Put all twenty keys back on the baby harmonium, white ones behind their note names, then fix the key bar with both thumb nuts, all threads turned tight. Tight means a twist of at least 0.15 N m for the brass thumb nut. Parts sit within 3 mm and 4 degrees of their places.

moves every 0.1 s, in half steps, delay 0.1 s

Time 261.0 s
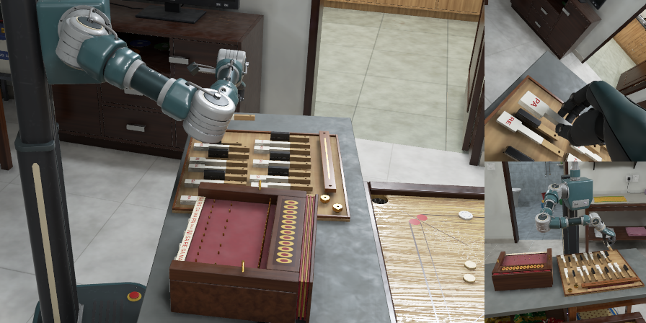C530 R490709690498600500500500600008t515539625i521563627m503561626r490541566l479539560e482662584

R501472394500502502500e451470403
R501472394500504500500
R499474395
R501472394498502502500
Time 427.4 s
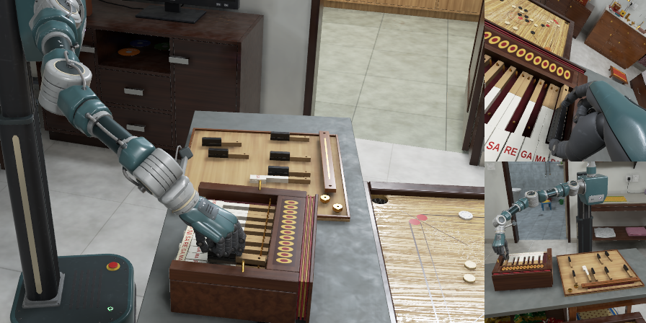C530 R495708528507598517597497475034t516514624i522583626m506544575r490540566l479539559e410643579

R495502505501500492500
R494500503501498494500
R494500501499494496500
R496500501500492498500
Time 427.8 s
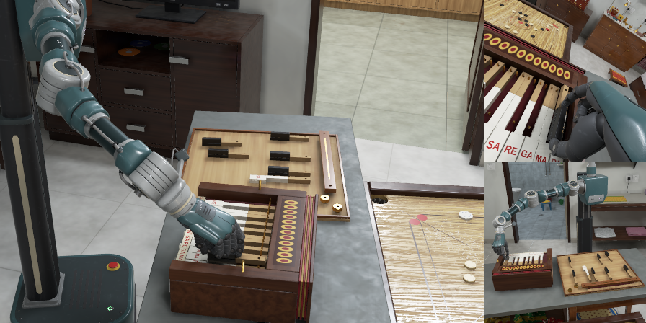C530 R495709527511598518597493477034t516514624i522583626m506544575r490540566l479539559e409643579

R496498501500492498500
hold
R495498507500502500500
R495496509500508500500
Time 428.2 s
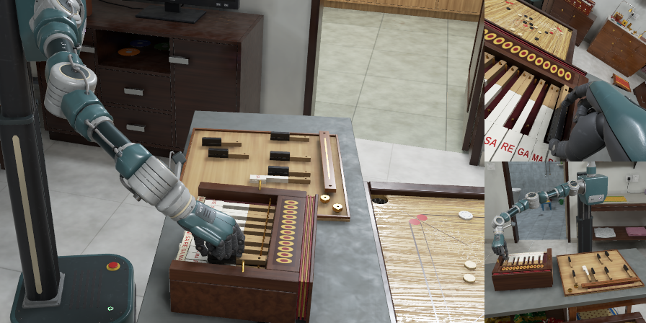C530 R495709527511598518598493480034t516514624i522583626m506544575r490540566l479539559e411645580

R496496511500510500500
R496498511500508498500
R495500509499504496500
R496498501499496496500
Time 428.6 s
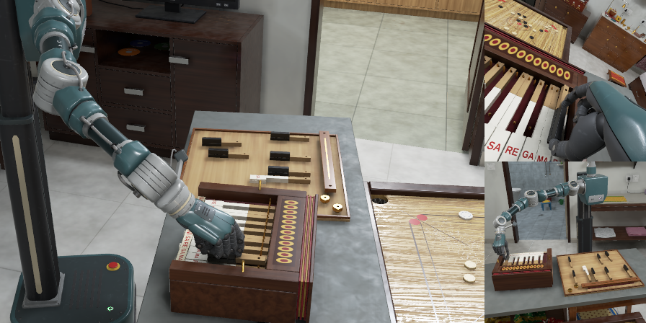C530 R495709528513598518596492474034t516514624i522583626m506544575r490540566l479539559e407642578

R495498497500490498500
R496498499500492498500
R496500503498494498500
R495500505495498497500
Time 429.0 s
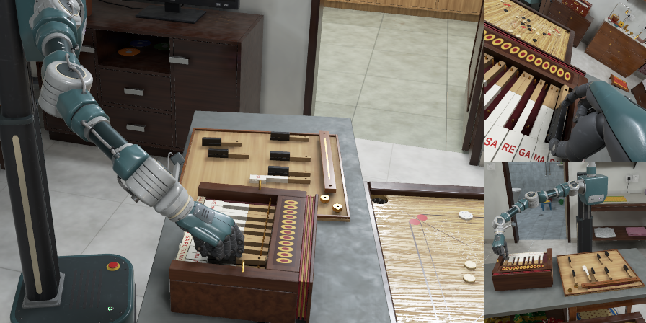C530 R495709527513598518597490480034t517514624i522583626m506544575r490540566l479539559e410645579

R495500509491502495500
R496500511484504503500
R498500514481506509500
R502500514484506513500
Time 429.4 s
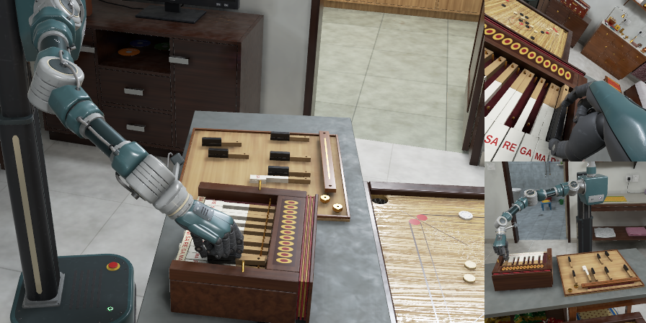C530 R495710528512599508597490478034t516514624i522583626m506544575r490540566l479539559e404640577

R502502512490504512500
R499502506493502509500
R499502504
R496500503500500502500
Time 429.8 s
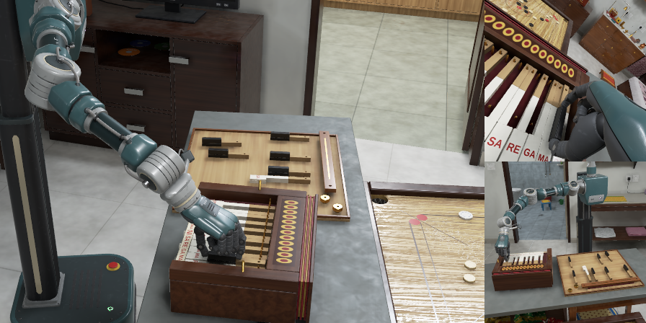C530 R495711529506600502597495477034t516514624i522583626m506544575r490540566l479539559e404639577

hold
hold
hold
Rt501504500i500496500
